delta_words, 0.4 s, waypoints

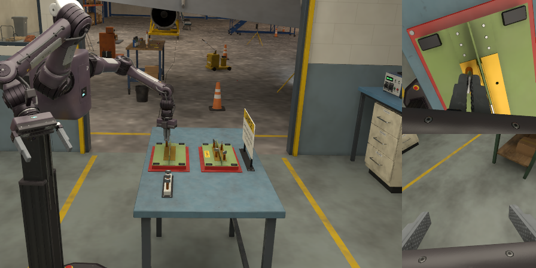R -410 408 1033, 58 60 -55, -68 -1 -73, 110. L -176 766 2205, 0 100 0, 95 0 -33, 5. Base. Camera 853, 1 31 95, 100 -3 0

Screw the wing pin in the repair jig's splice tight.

R right 0 tipaway 0 L left 1 cw 49 open 1 B500500500
